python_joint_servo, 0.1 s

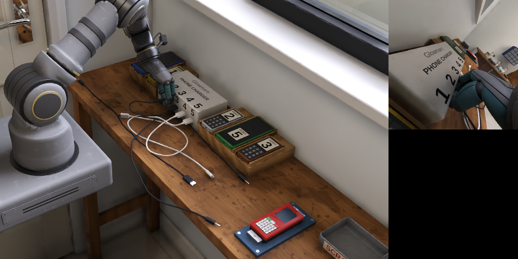R joints -1 52 39 93 117 -86 -21, 458 109 835, 6 -8 -100, -3 -100 8, 10, tips 13 28 104, 17 51 105, 3 50 105. Torso joints 529. Base. Camera -267 -941 1689, 50 63 -60, 81 -59 5
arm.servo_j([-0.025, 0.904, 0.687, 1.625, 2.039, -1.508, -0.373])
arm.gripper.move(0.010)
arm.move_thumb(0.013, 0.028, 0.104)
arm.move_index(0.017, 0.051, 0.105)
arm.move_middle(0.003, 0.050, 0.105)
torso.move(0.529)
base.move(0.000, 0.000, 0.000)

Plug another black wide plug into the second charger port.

arm.gripper.move(0.011)
arm.move_thumb(0.013, 0.027, 0.104)
arm.move_index(0.017, 0.052, 0.105)
arm.move_middle(0.003, 0.051, 0.105)
